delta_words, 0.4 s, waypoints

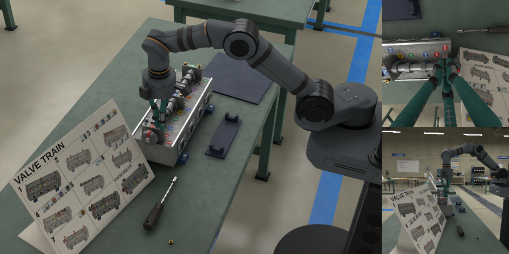R -88 1144 1319, 0 100 0, 34 0 -94, 8. Base. Camera 1320, 0 66 75, 100 -1 0

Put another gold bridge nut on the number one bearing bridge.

R down 2 cw 54 close 8 B500500500
